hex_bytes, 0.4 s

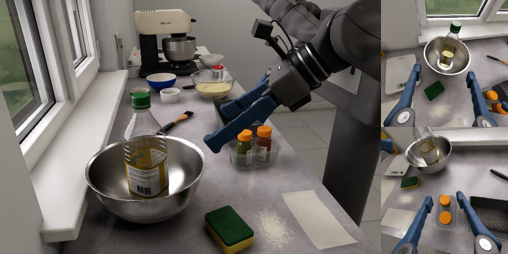R 156 309 730, -67 68 -28, -39 0 92, 66. L 50 233 487, -73 65 22, 28 0 96, 124. Camera 474, -2 43 90, 100 3 0

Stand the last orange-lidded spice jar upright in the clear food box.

A928CB4A19348286FD000800800800800800800008
